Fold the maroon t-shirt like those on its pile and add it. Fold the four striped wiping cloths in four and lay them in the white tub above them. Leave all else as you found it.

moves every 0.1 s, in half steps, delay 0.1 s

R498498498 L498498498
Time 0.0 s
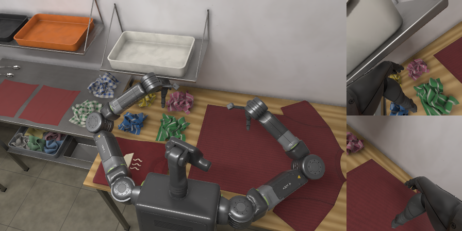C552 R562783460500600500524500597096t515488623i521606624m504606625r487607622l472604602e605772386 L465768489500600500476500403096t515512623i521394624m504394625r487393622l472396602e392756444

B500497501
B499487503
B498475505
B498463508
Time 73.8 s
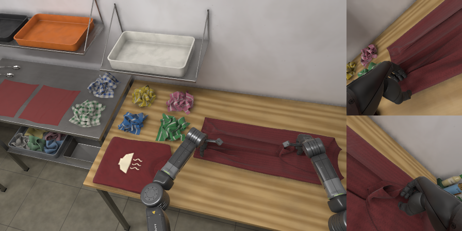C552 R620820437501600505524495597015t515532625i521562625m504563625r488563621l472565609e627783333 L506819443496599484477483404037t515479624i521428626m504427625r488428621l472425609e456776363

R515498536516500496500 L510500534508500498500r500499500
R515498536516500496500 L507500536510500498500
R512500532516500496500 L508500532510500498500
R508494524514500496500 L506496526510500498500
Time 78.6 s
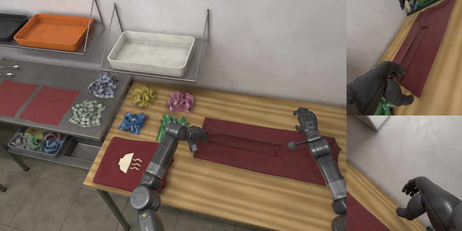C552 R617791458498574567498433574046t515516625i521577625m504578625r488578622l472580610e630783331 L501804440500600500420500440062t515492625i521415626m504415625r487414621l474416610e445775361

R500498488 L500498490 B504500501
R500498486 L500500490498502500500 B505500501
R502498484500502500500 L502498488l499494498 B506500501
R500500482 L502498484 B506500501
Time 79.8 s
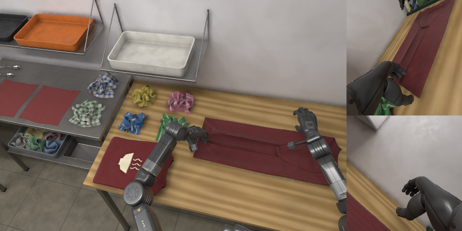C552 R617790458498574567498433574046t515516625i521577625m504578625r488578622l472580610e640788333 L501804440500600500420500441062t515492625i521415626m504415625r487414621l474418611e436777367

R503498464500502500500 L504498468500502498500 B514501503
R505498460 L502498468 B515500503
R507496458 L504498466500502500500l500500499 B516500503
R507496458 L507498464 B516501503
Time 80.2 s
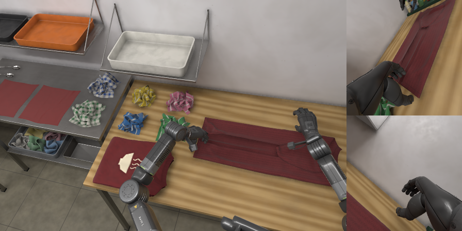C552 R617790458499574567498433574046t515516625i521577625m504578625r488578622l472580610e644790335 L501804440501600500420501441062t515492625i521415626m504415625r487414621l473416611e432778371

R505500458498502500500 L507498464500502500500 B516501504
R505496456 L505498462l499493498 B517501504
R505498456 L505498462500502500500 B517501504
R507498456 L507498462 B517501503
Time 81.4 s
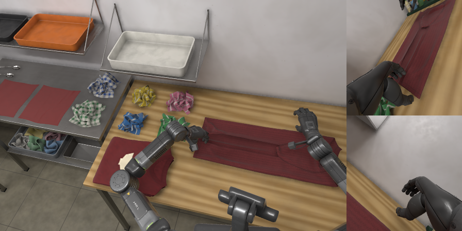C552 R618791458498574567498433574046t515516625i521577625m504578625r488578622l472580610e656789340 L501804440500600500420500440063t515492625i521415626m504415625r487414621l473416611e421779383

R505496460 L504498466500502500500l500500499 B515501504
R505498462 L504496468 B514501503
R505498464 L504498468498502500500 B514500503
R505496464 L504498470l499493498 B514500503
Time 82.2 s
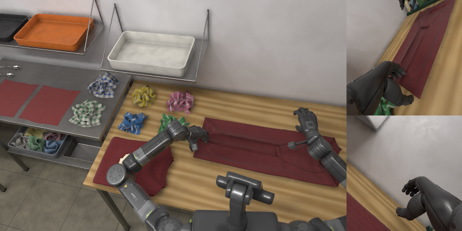C552 R618791458498574567499433574046t515516625i521577625m504578625r488578622l472580610e660786342 L501804440500600500419500441063t515492625i521415626m504415625r487414621l474416610e416779390

R500498474 L502498480500502498500 B509500502
R502498478 L502496482 B508500502
R502498482500502500500 L502498484l499494498 B507501501
R500496484 L500498486l499494498 B506500501
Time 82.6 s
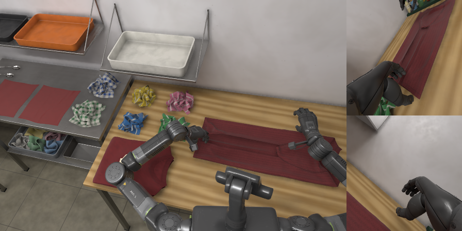C552 R617791458498574567498433574046t515516625i521577625m504578625r488578622l472580610e661784342 L501804440501600500419500441063t515492625i521415626m504415625r487414621l474418611e415779392

R500496486 L500498488 B505500501
R500498490 L500498490 B503500501
R500498492 L500498492l500500499 B502500500
R498498494
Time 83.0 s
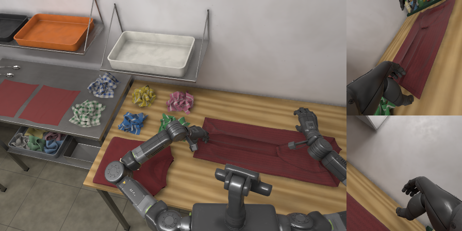C552 R618791458498574567499433574046t515516625i521577625m504578625r488578622l472580610e662783342 L501804440501600500419500441062t515492625i521415626m504415625r487414621l473416611e414779393

hold
Ll498493498
hold
hold
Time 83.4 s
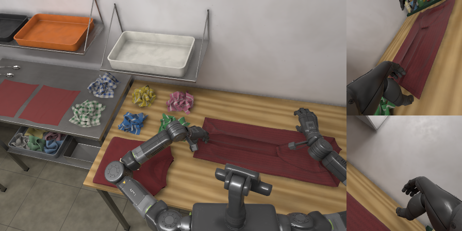C552 R618791458498574567499433574046t515516625i521577625m504578625r488578622l472580610e662783342 L501804440501600500419500441063t515492625i521415626m504415625r487414621l474417611e414780393

hold
R494498498500498504500 Ll500500499
R484500498498496512500
R472500500496494522500
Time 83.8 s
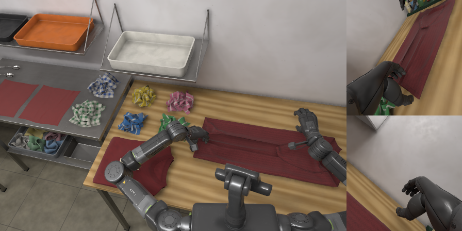C552 R617791458497574567499433574046t515516625i521577625m504578625r488578622l472580610e662783342 L501804440501600500419500441062t515492625i521415626m504415625r487414621l473417611e414780393

R460502499494492534500 Ll499494498
R448500499491490544500
R438498499489488554500e496506518
R428492497487486564500e496504520
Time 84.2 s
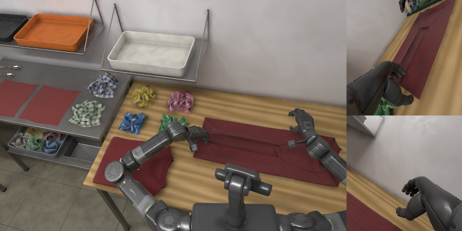C552 R608792458475574562511438578046t515516625i521577625m504578625r488578622l472580610e661785344 L501804440501600500419500441063t515492625i521415626m504415625r487414621l474416611e414780393

R422488495483486574500e494506522
R416480493477484584500e492512526 Ll500500499
R412470491473482592500e490512530
R414458491469482598500e490512532
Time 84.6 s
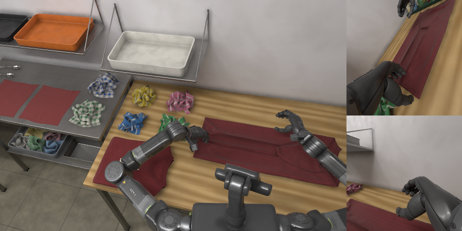C552 R591788456433557548529461587046t515516625i521577625m504578625r488578622l472580610e660787349 L501804440501600500419500441063t515492625i521415626m504415625r487414621l474418611e414780393

R418448491465482604500e488512534 Ll498493498
R424438491456482611500e485512536
R434430493450480615500e485510536 Ll498493498
R444424497444478619500e483510540
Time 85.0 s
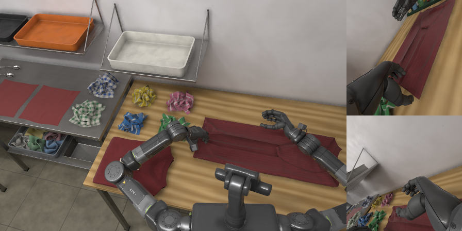C552 R574776454404506529529509595046t515516625i521577625m504578625r488578622l472580610e657789356 L501804440501600500419500441063t515492625i521415626m504415625r487414621l473416611e414779393

R458424505440478621500e481510540 Ll500500499
R472426514434476623500e479508542
R484432522430474625500e477506542
R494442532426474625500e477506544 Ll499494498
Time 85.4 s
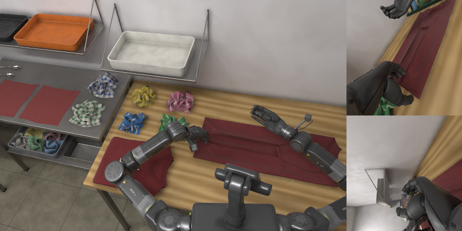C552 R567759456424441526484557581046t515516625i521577625m504578625r488578622l472580610e653790364 L501804440501600500419500441063t515492625i521415626m504415625r487414621l474419611e414780393

R499456540422474625500e475506544
R503474546420472623500e473506542
R503490550420472621500e473504542
R501506552420472619500e471502542
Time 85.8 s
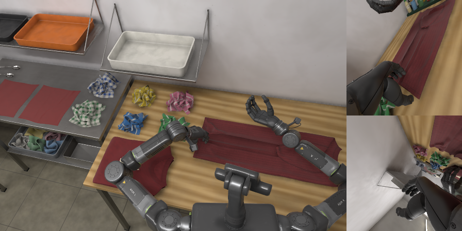C552 R569751466479421558423550541046t515516625i521577625m504578625r488578622l472580610e648791372 L501804440501600500419500441063t515492625i521415626m504415625r487414621l474416611e414779393

R495522552420476617500e471500540
R489534548422478611500e469498538
R481546544422480609500e469498538
R475554536425484603500e471496536
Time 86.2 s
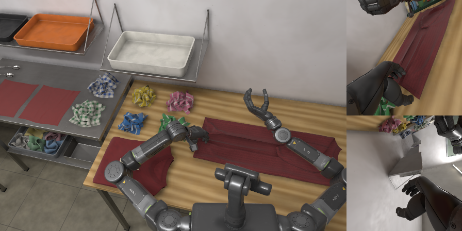C552 R570758477515462591401491513046t515516625i521577625m504578625r488578622l472580610e643790379 L501804440501600500419500441063t515492625i521415626m504415625r487414621l474416611e414779393

R468558530427488597500e472494534
R464560521431492589500e472494532
R462560511433494583500e474494530
R460558503437498575500e476494526
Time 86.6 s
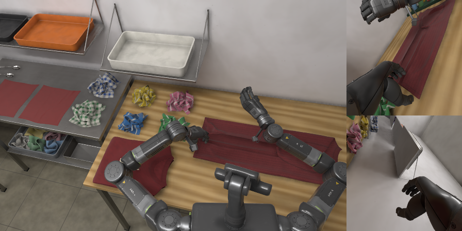C552 R563772484513522597423441524046t515516625i521577625m504578625r488578622l472580610e637789385 L501804440501600500419501441063t515492625i521415626m504415625r487414621l474416611e414780393

R460552499443500567500e476492524
R462548495447504559500e478492522
R464544491453504549500e480494520
R466538490459504541500e482494518
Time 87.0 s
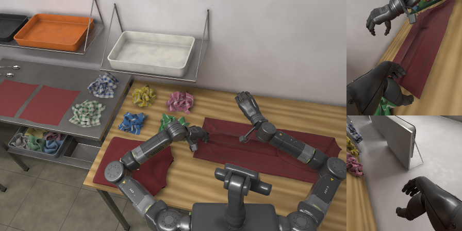C552 R555784483496559580454428551046t515516625i521577625m504578625r488578622l472580610e633788389 L501804440501600500419500441062t515492625i521415626m504415625r487414621l474416611e414780393

R472530488463506535500e484494514
R478524488470506530500e488496510
R484516490478504522500e490496508
R490512494486502514500e494498506
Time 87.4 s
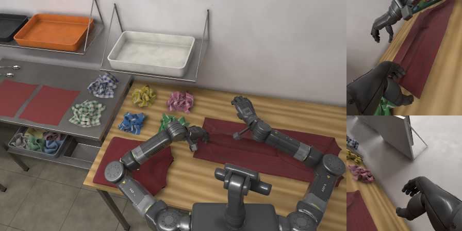C552 R549791480482574565472433569046t515516625i521577625m504578625r488578622l472580610e631787391 L501804440501600500419501441063t515492625i521415626m504415625r487414621l474416611e414779393

R494504496492502506500
hold
R500498496500500500500
R500498496
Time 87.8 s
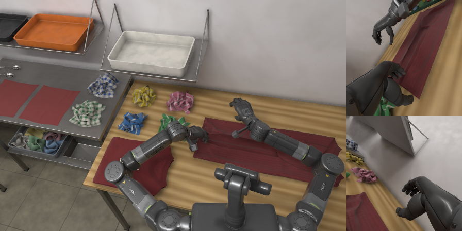C552 R548793480480577561476436573046t515516625i521577625m504578625r488578622l472580610e630787392 L501804440501600500419500441063t515492625i521415626m504415625r487414621l474416611e414780393

hold
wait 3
R502498500
hold
hold
